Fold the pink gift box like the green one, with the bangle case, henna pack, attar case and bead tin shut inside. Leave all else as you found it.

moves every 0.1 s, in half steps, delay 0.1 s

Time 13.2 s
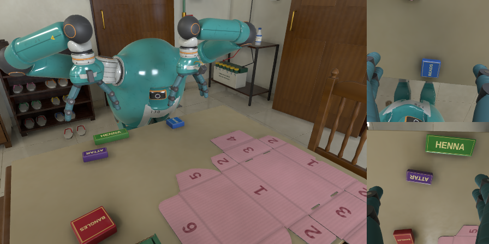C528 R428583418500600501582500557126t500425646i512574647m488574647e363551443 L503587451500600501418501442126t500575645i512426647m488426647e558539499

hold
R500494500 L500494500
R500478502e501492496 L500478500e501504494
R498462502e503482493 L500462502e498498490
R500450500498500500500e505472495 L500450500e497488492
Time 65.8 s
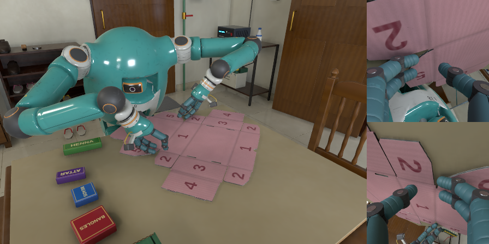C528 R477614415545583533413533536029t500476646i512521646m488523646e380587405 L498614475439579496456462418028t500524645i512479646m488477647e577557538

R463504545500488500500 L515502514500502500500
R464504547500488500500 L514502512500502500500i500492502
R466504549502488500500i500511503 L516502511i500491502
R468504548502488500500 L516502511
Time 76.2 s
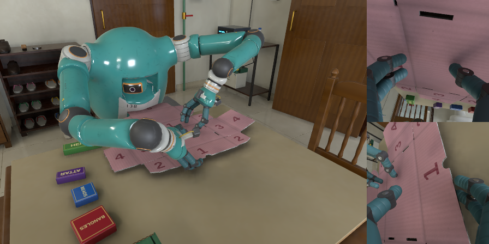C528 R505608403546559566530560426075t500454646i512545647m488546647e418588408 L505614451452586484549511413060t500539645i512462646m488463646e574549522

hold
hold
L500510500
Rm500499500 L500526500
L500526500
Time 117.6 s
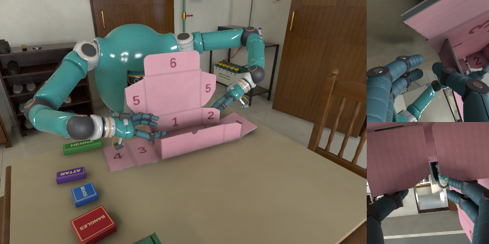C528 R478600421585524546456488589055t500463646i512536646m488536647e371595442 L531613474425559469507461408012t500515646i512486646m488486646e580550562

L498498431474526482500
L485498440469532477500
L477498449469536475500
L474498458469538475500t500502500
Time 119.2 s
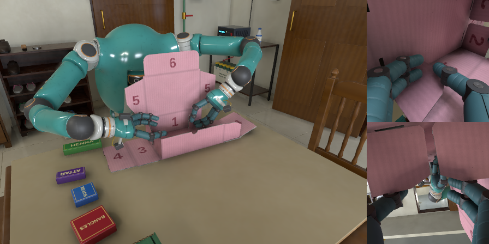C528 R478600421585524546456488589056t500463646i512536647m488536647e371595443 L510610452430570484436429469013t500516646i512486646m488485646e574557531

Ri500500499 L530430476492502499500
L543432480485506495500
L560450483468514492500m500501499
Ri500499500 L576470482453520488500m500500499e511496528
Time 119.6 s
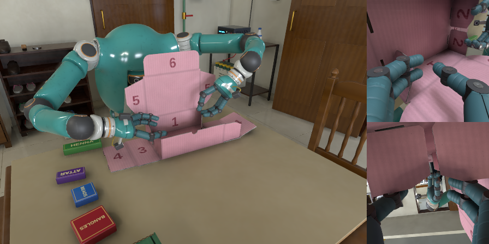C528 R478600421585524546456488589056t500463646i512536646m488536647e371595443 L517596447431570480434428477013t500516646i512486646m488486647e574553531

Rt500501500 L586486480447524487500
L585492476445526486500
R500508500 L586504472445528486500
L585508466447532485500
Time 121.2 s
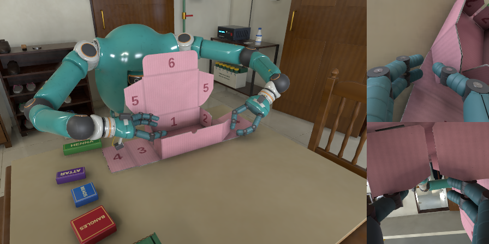C528 R478600421585524546455488589055t500463645i512535646m488536647e371595442 L545613441431560459429456555012t500515646i512486646m488486646e576569537

L444500514538468509500
Ri500501500 L448498505541466511500t500501500
L453500498541464513500
L456500492539464513500t500502500
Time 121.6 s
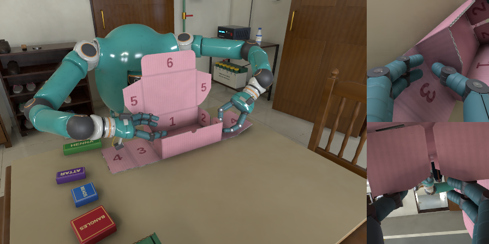C528 R478600421585524546455488589056t500462646i512535646m488536647e371595442 L533613444436567462424439522011t500514645i512486646m488486646e577563541

Ri500500501 L452500482539464515500t500503501
L452500470537464516500e484480458
L459500463529468513500t500503501e481482453
L470500459523476512500
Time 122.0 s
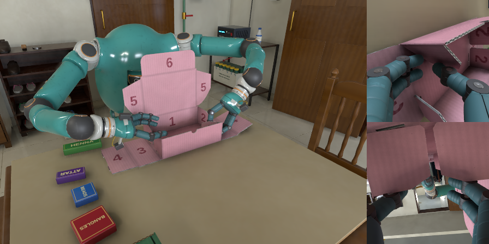C528 R478600421585524546456488589057t500462646i512536647m488536647e371595442 L524613440439570464430431484013t500516645i512486646m488486646e575559534

Rt500500499 L480500459516482509500t500500501
L487500464509488506500t500499500
L493498481505494503500
L496492499
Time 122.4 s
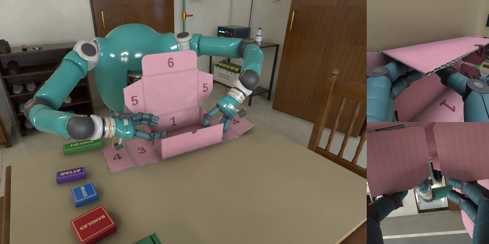C528 R478600421585524546456488589056t500463645i512536647m488536647e371595443 L519613433439570464437429469014t500516646i512485647m488486646e571558526

Ri500499499 L495472515
L492450526
Rt500500501 L494428532
L497420531
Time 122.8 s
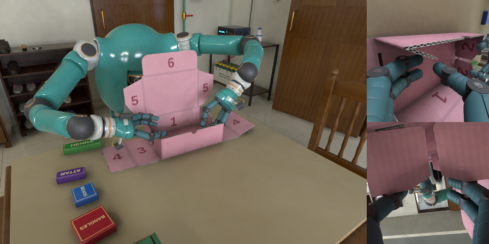C528 R478600421585524546456488589056t500463645i512536646m488536647e371595443 L518605436439571464437429469013t500516646i512485647m488486646e572555528

L499444518
hold
L500500500
Ri500500501
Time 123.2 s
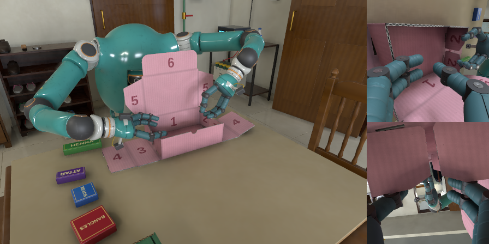C528 R478600421585524546456488589056t500463646i512536646m488536647e371595443 L518596440439571464437429468013t500516646i512485647m488486646e574550533

hold
hold
hold
L500502500
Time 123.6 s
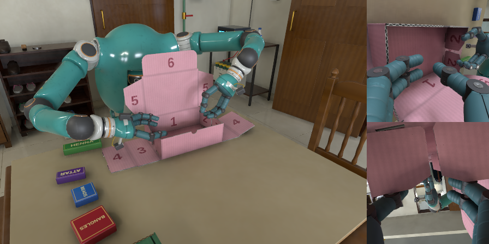C528 R478600421585524546456488589056t500463646i512536647m488536647e371595443 L518595440439570464437429469013t500516646i512485647m488486646e574550533

L507500503t500505500i500495500m500495500
L530496519502500498500t500513500i500487500m500486500
L551494535t500517500i500482500m500482500
Ri500499499 L563492546504502497500i500486500e515488548
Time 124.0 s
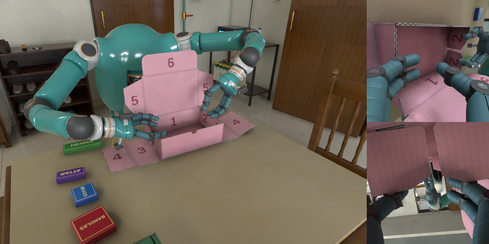C528 R478600421585524546456488589056t500463646i512536647m488536647e371595443 L522595442440571464436430468029t500524646i512478647m488478647e574549534

L565492545e512488545
L565490543504502499500e510488543
Rt500500499i500499500 L563492544504502499500
L562490542504502497500
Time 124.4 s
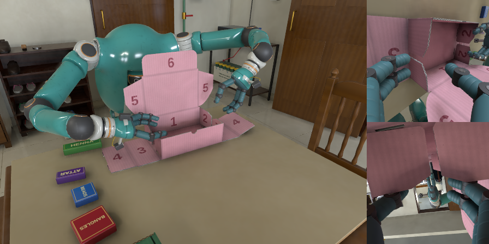C528 R478600421585524546456488589055t500463646i512536646m488536647e371595443 L536593452440572467435431467049t500534646i512467647m488467646e577547545

L560496542505502495500
Rt500499500 L558506538507500493500
L555518535510500486500
L550536528513500479500
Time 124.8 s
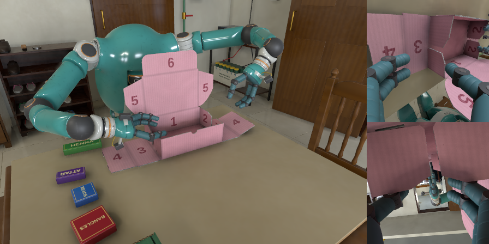C528 R478600421585524546456488589055t500463645i512536646m488536647e371595442 L549593461443576470432435465050t500534646i512467647m488467646e579546553

Rt500499501 L542548521512500477500
L531558517511500482500
Rt500499501 L522562510
L509560503498500502500
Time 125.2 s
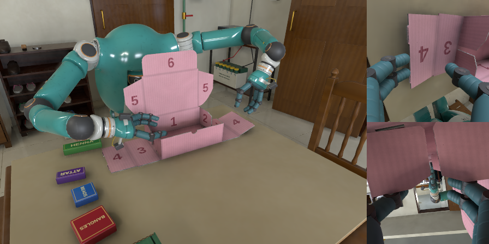C528 R478600421585524546456488589056t500463646i512536646m488536647e371595442 L557604466454586477424448461050t500534646i512467647m488467646e579547554

Rt500499500i500500501 L498554498494500511500
L484532491493500516500
L477508486489500518500e500508500
L479490487486500525500
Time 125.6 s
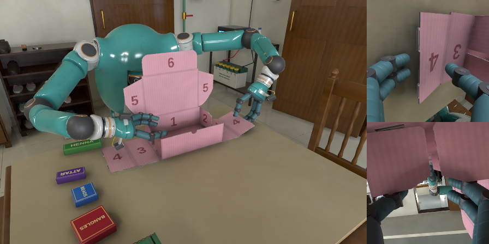C528 R478600421585524546456488589056t500463646i512536647m488536647e371595442 L555613465447580473429440463050t500534646i512467647m488467646e580551554

L487482494483500531500
L498482500480500538500
L504482501479500540500
Ri500499499 L506476501479502540500
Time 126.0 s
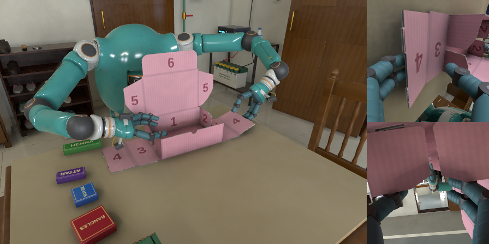C528 R478600421585524546456488589056t500463646i512536647m488536647e371595442 L553609464430561464446421472050t500534646i512467647m488467646e580554556

L502470500479502540500
L498462498479500540500
L491456496480500538500
L482452491484500533500
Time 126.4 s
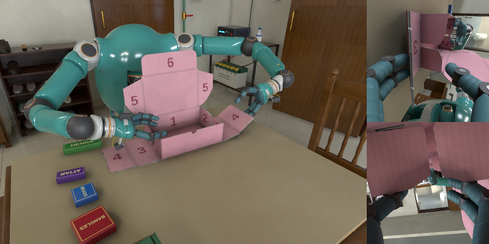C528 R478600421585524546456488589056t500463646i512536646m488536647e371595442 L553601463416532457471405486050t500534646i512466647m488467646e581561557

L471450485487500529500i500501500
L460448481490500522500e499498496
L451450476491500518500m500501500
L446458471491500516500
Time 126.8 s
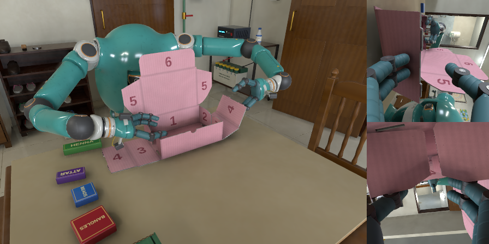C528 R478600421585524546456488589056t500462646i512536646m488536647e371595442 L546589460412511454490401495050t500534646i512466647m488467646e581563557

Rt500500499 L441468468489502518500i500501500
L442482470489500520500
Ri500500501 L448498473493500518500
Rt500500501 L462524480496500511500
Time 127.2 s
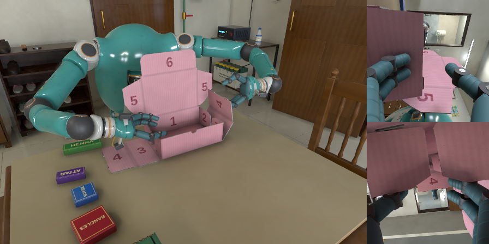C528 R478600421585524546456488589056t500463645i512536646m488536647e371595443 L534583454411496454503400502049t500534646i512467646m488467646e580567553

Rt500500501 L475540486498500502500
Ri500499500 L486550490504500491500m500499500e497506484
L488546492509500482500
L488536492515500471500i500498501m500498501
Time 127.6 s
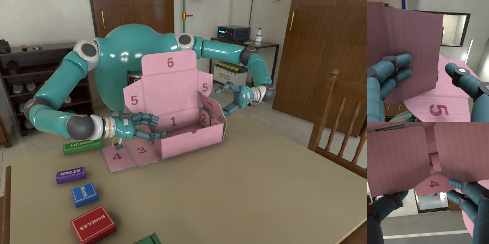C528 R478600421585524546456488589056t500463645i512537647m488536647e371595442 L529591451411498455502400501048t500534646i512469646m488469646e579571549

L486530492520500464500i500497501m500497501
L488518492522500462500
Ri500498499 L488512492522502462500i500496500m500499500
L486506492522504462500m500501500
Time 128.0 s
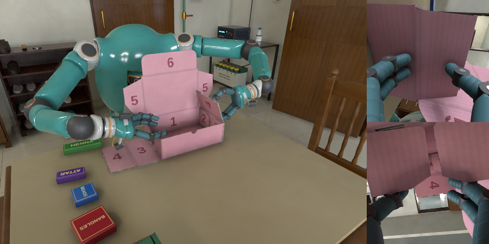C528 R478600421585524546456488589056t500463645i512536647m488536647e371595442 L526597450414527457477404487050t500534646i512468647m488466647e579564548

Rt500499500 L486504492523504459500
L488502490523504459500i500501500
Re498502502 L486502490523504461500e483446460
L486504492523504461500e480448459
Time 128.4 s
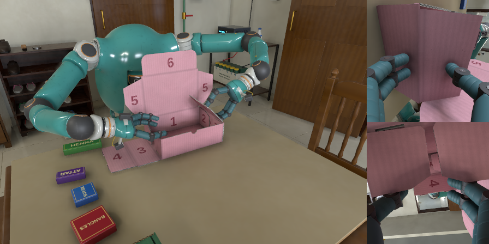C528 R478600421585524546456488589055t500463645i512535646m488536647e371595442 L524599449425557466450418474051t500534646i512466647m488467647e578553542

Ri500500501 L488506492523504461500e476448456
L486508492526504463500e470454445
L486508492526504463500
L486510492525502461500
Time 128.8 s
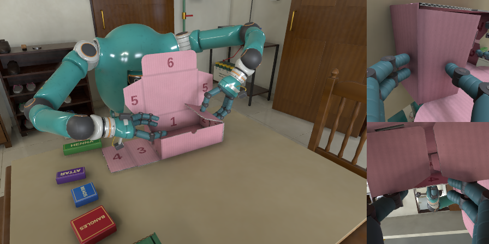C528 R478600421585524546456488589056t500463645i512536647m488536647e371595442 L522600448443580480429440463049t500534646i512467647m488467647e572543533

L486512492525502461500t500501500
L489516494525502461500
L489518494525502461500
L489520494526502463500
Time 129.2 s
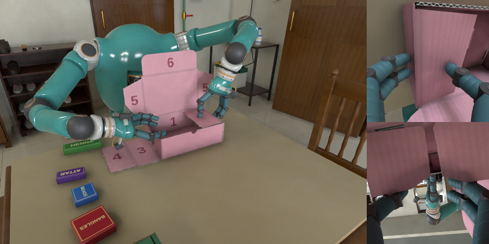C528 R478600421585524546455488589056t500463645i512536647m488536647e371595442 L521603447468595497415470456050t500534645i512467647m488467647e564535520

Ri500499499 L491518494522502466500
L495512497513500479500
hold
hold
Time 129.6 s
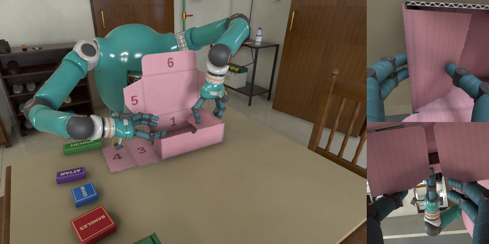C528 R478600421585524546455488589056t500463645i512536646m488536647e371595442 L520605446487599509411493454050t500534645i512467647m488467647e553532509

hold
L500504500
Ri500500501 L502506502502500500500t500495500i500505500m500506500
L507518505503500495500
L509530506503500493500i500505500m500506500
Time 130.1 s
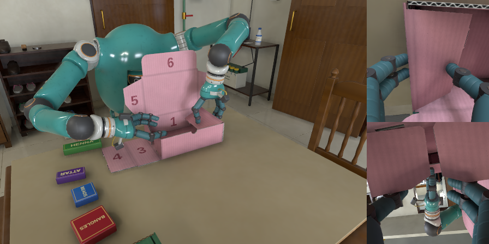C528 R478600421585524546456488589056t500463645i512536646m488536647e371595442 L520605446488599509411493454049t500534645i512468647m488468647e553532509

L509536506501500496500t500501500i500506500m500499500e499506496
L507534505498500498500t500495499i500504499m500504499
L505528503496500499500t500495499
L504524501494500501500t500493499i500502499m500506499
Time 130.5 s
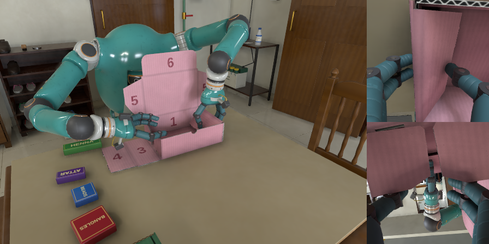C528 R478600421585524546456488589056t500463645i512536647m488536647e371595442 L521611447491599509411496454042t500533645i512474647m488472647e553533509

Ri500500499 L502516500496500503500t500495499i500502499
L502510500497500505500t500495500i500503500m500504500
Rt500500501 Lt500496500i500503500
Lt500495499i500504500m500504499
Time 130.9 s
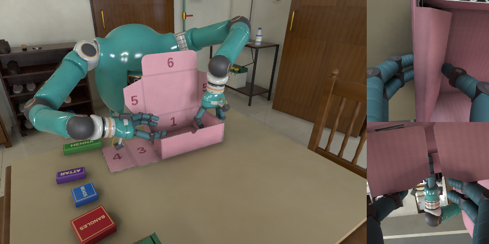C528 R478600421585524546456488589056t500463645i512536646m488536647e371595442 L522615448489599506411493454033t500527644i512477646m488478646e555535510

Lt500494499i500505500m500505499
Lt500493498i500505499m500506498
Lt500493499i500505499m500506499
Ri500499501 Lt500495499i500504499m500505499
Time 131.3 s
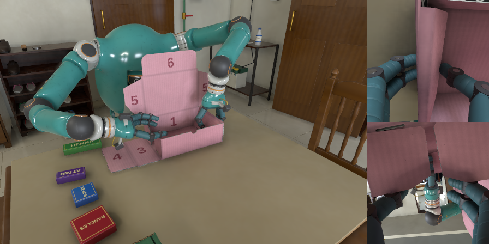C528 R478600421585524546456488589056t500463646i512536646m488536647e371595442 L522615448489599506411493454026t500523644i512480646m488480646e556535510

Rt500500499
L500500500t500491498i500508498m500509498
Rt500499499 L502498502t500490497m500509497
L507498503t500489497i500510498m500510497
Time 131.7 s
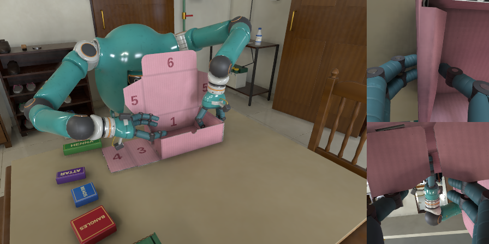C528 R478600421585524546456488589055t500463645i512536647m488536647e371595442 L522615448489599506411493454024t500522645i512481646m488481646e556535510

L507500503t500488496i500510497m500511497
L507502503t500486496i500510497m500511497
L509502503t500485495
L511500504t500484494i500510496m500511496
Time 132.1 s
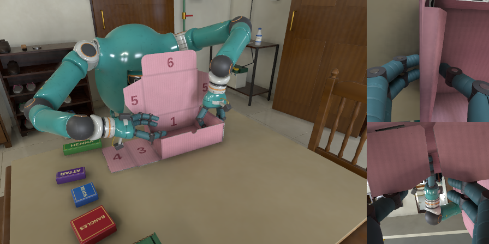C528 R478600421585524546456488589056t500463645i512536647m488536647e371595442 L523615448489599506411492455022t500522645i512483646m488483646e556535511

Ri500499499 L509500504
L507502503t500482493i500511496m500512496
Rt500499501
Lt500481492i500512495m500513495
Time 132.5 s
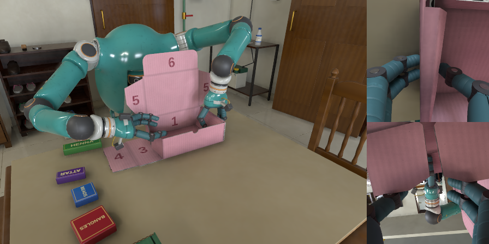C528 R478600421585524546455488589056t500463645i512535646m488536647e371595442 L524615449488599506411492455022t500522645i512483646m488484646e557535512

L504500501
Lt500479492i500514495m500514495
hold
Ri500500501 Lt500478491i500515495m500515494
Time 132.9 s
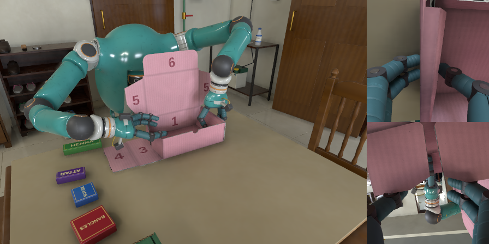C528 R478600421585524546455488589056t500463646i512536646m488536647e371595442 L524615449488599506411492455021t500521644i512483645m488484646e557535512

hold
Lt500478490i500516493m500517493
hold
Lt500482492i500516494m500517494
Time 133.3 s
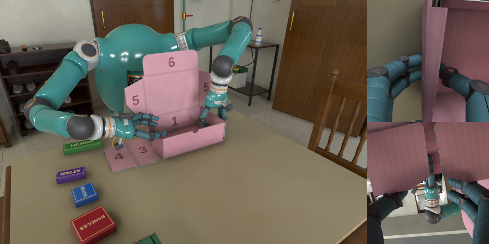C528 R478600421585524546455488589056t500463646i512536647m488536647e371595442 L524615449489599506411493454011t500515643i512486645m488487645e557535512

hold
Lt500487495i500514495m500515495
Rt500500499 L497500496500500500500t500492497i500508497m500508497
L495500497t500499499i500500499m500500499
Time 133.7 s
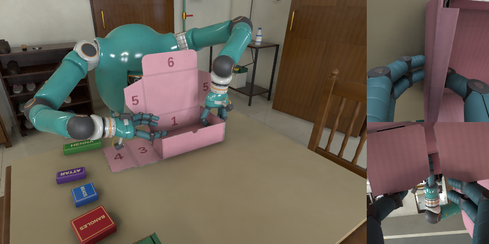C528 R478600421585524546455488589056t500463646i512536647m488536647e371595442 L525615449489599506411493454004t500511642i512490644m488490645e557535512

Ri500500499 L493500497502500498500t500501499i500498499m500498499
L491500496501500496500t500502499i500497499m500497499
L489502494503500493500t500503500i500497500m500497500
L486504492505500493500t500505501i500495500m500494500
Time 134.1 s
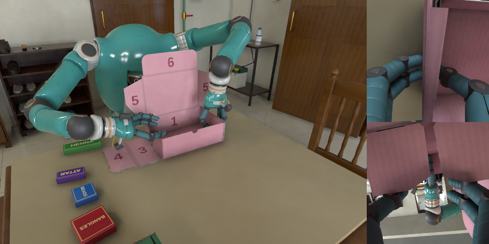C528 R478600421585524546455488589055t500463645i512536646m488536647e371595442 L524615449492599507411496454011t500513642i512485644m488485645e556535511

L486504492503500493500t500507502i500494501m500493501
Rt500499501 Lt500507503i500494502m500493501
Lt500506502i500495502m500495501
Ri500500501 Lm500496501
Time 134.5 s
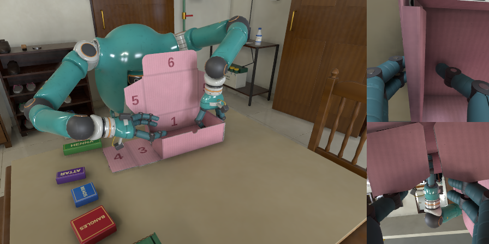C528 R478600421585524546455488589056t500463645i512536646m488536647e371595442 L522616448495600509411500454027t500521644i512477646m488477646e553534508

Lt500503501i500499501m500500501
Li500501500
Ri500499500 Lt500497501i500506500m500505500
L504500501500500502500m500506500
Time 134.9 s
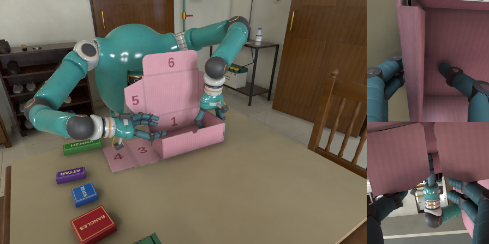C528 R478600421585524546455488589056t500463646i512536647m488536647e371595442 L522616448495600509411500454031t500524645i512476647m488476647e553534508

L507500503499500504500t500495500i500501500m500506500
L506500501497500505500t500494500m500500499
L504500501497500505500t500495500m500498500
L505500503499500504500t500495500
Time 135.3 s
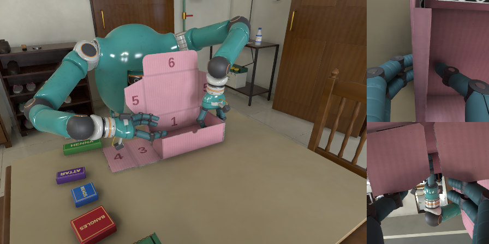C528 R478600421585524546455488589056t500463646i512536647m488536647e371595442 L523616448493599507411497454021t500517646i512478647m488480647e554535509

L507500503499500504500t500495500
L507500503499500504500t500495500m500499500
Lt500495500
Lt500495500
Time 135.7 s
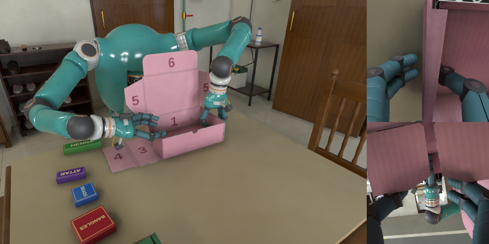C528 R478600421585524546455488589056t500463646i512536647m488536647e371595442 L524616449490599506411494454017t500512646i512477647m488478647e557535511

Lt500497498i500504499m500503499
Lt500491495i500509497m500509497
Lt500484491i500515495m500515495
Lt500479488i500517494m500517494
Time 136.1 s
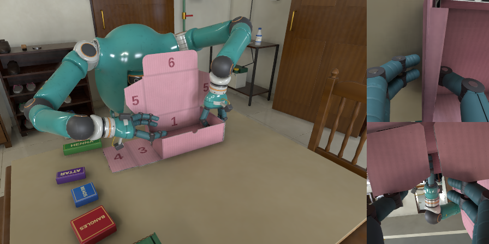C528 R478600421585524546455488589056t500463646i512536647m488536647e371595442 L524616449490599506411494454007t500508644i512483645m488483645e557535511

Rt500500499
Lt500490495i500507498m500507498
L502500500t500499500i500499500m500499500
Rt500499500 Lt500502500i500498500m500498500
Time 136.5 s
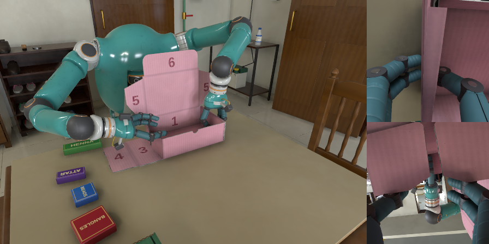C528 R478600421585524546455488589055t500464645i512536647m488536647e371595442 L524616449490599506411494454005t500507644i512485645m488485645e557535511

Lt500503500i500497500m500497500
Rt500499501i500500499 Lt500503499i500496500m500496500
Lt500503499
Li500499500m500499500
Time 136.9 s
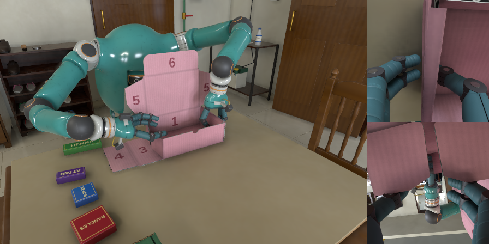C528 R478600421585524546455488589055t500463645i512535646m488536647e371595442 L524616449490599506411494454012t500511644i512481645m488481645e557535511

Ri500501500 Lt500502500i500503500m500503500
Rt500499500 L500498500t500508502i500501501m500501501
L500494500504500497500t500508502i500500501m500500501
L498488498508500490500t500507501i500498501m500498501
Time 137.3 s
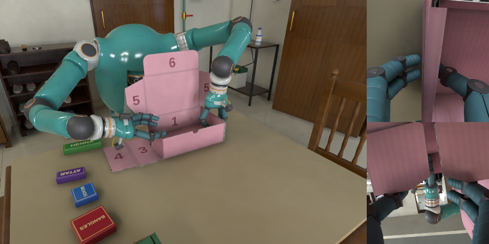C528 R478600421585524546455488589055t500463645i512536646m488536647e371595442 L524615449490599507411494454017t500516645i512481646m488482645e557535511

Ri500501501 L495484497512500486500
L498470498508500490500t500502500
L502446502499500506500
L505430503488498523500e530476543
